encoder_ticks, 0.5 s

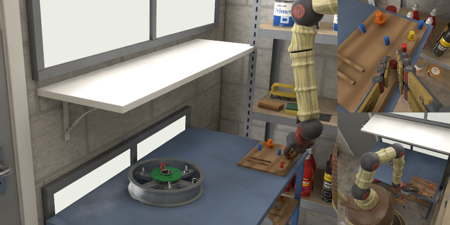R joints 26 38 62 94 -147 60 11, 379 -313 57, 31 -68 -67, -91 -41 0, 12. Torso joints 410. Base. Camera 172 1495 819, 36 -87 -32, -92 -39 2
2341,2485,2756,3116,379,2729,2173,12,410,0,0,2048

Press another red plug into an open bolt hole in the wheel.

2329,2450,2750,3147,392,2719,2170,6,410,0,0,2048
